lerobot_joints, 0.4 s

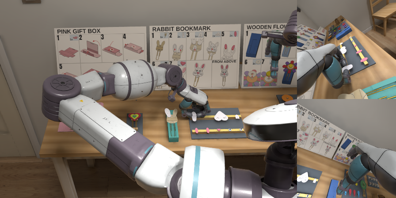R joints 137 38 -75 115 71 -97 73, 705 -51 292, 0 0 -100, 100 0 0, 119, tips 21 -14 152, 30 130 154, 6 130 155. L joints -34 115 59 117 116 -44 -40, 634 215 25, 0 0 -100, -24 97 0, 6, tips 24 -38 133, 27 -75 136, 9 -55 81. Torso joints 289. Base. Camera -373 231 1049, 72 13 -68, 17 -99 -1
{"right_j1.pos": 136.9, "right_j2.pos": 38.4, "right_j3.pos": -74.7, "right_j4.pos": 114.9, "right_j5.pos": 71.3, "right_j6.pos": -97.1, "right_j7.pos": 72.7, "right_grip.pos": 100, "right_thumb_x.pos": 21.3, "right_thumb_y.pos": -13.6, "right_thumb_z.pos": 151.9, "right_index_x.pos": 29.9, "right_index_y.pos": 129.6, "right_index_z.pos": 153.6, "right_middle_x.pos": 5.7, "right_middle_y.pos": 130.2, "right_middle_z.pos": 154.5, "left_j1.pos": -33.9, "left_j2.pos": 115.0, "left_j3.pos": 58.9, "left_j4.pos": 116.5, "left_j5.pos": 115.9, "left_j6.pos": -43.5, "left_j7.pos": -39.8, "left_grip.pos": 5, "left_thumb_x.pos": 23.9, "left_thumb_y.pos": -38.2, "left_thumb_z.pos": 133.1, "left_index_x.pos": 27.0, "left_index_y.pos": -74.5, "left_index_z.pos": 135.8, "left_middle_x.pos": 8.8, "left_middle_y.pos": -54.8, "left_middle_z.pos": 80.7, "t1.pos": 289.0, "forward.pos": 0.0, "left.pos": 0.0, "turn_left.pos": 0.0}

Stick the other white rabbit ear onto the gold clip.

{"right_j1.pos": 136.9, "right_j2.pos": 38.3, "right_j3.pos": -74.7, "right_j4.pos": 114.9, "right_j5.pos": 71.3, "right_j6.pos": -97.1, "right_j7.pos": 72.7, "right_grip.pos": 100, "right_thumb_x.pos": 21.2, "right_thumb_y.pos": -13.5, "right_thumb_z.pos": 151.9, "right_index_x.pos": 30.0, "right_index_y.pos": 129.5, "right_index_z.pos": 153.6, "right_middle_x.pos": 5.7, "right_middle_y.pos": 130.2, "right_middle_z.pos": 154.5, "left_j1.pos": -33.1, "left_j2.pos": 113.4, "left_j3.pos": 61.6, "left_j4.pos": 113.3, "left_j5.pos": 122.8, "left_j6.pos": -51.4, "left_j7.pos": -50.7, "left_grip.pos": 0, "left_thumb_x.pos": 24.3, "left_thumb_y.pos": -42.0, "left_thumb_z.pos": 131.4, "left_index_x.pos": 27.5, "left_index_y.pos": -70.2, "left_index_z.pos": 134.4, "left_middle_x.pos": 8.8, "left_middle_y.pos": -54.9, "left_middle_z.pos": 80.6, "t1.pos": 289.1, "forward.pos": 0.0, "left.pos": 0.0, "turn_left.pos": 0.0}
